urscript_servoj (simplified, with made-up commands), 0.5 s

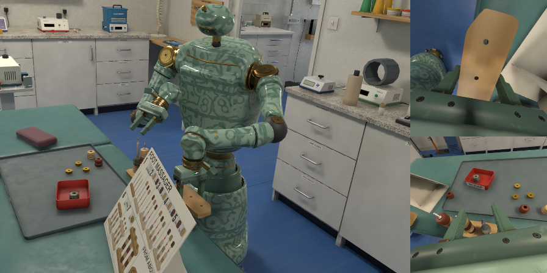R joints 37 15 -54 138 35 -141 -77, 467 -95 901, 82 -6 -57, -6 -100 2, 50. L joints 78 38 -71 77 105 -108 -40, 590 261 790, 0 0 -100, 93 -36 0, 68. Torso joints 235. Base. Camera 1511 901 1463, -78 -51 -37, -57 82 8
right: servoj([0.6371, 0.2604, -0.9364, 2.4041, 0.6116, -2.4611, -1.3423])
right: rq_move(138)
left: servoj([1.3648, 0.6564, -1.2407, 1.3490, 1.8365, -1.8875, -0.6975])
left: rq_move(98)
set_torso([0.235])
set_base([0.000, 0.000, 0.0000])

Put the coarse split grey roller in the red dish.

right: servoj([0.6446, 0.3772, -1.0466, 2.3489, 0.5020, -2.2774, -1.2958])
right: rq_move(137)
left: servoj([1.3655, 0.6572, -1.2405, 1.3497, 1.8378, -1.8885, -0.6970])
left: rq_move(109)
set_base([0.000, 0.000, 0.0002])
